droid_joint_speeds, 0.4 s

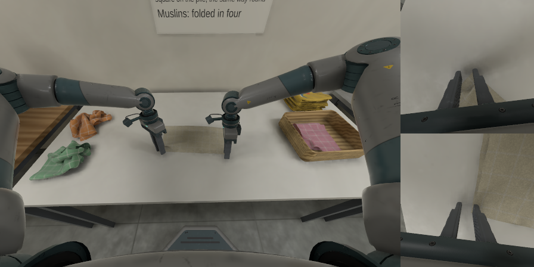R joints 102 26 -122 111 -76 66 -10, 490 -126 20, -21 -4 -98, 97 -8 -21, 26. L joints 97 40 -115 109 102 -70 -159, 511 192 21, -22 -7 -97, 66 73 -20, 26. Torso joints 652. Base. Head 0 49. Camera 134 0 575, 66 0 -75, 0 -100 0

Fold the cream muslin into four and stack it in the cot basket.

[0.08, 0.03, 0.02, 0.07, -0.01, 0.02, 0.05, 0.78, 0.07, 0.04, 0.03, 0.08, -0.01, -0.01, 0.11, 0.80, 0.000, 0.000, 0.000, 0.000, 0.00, 0.00]
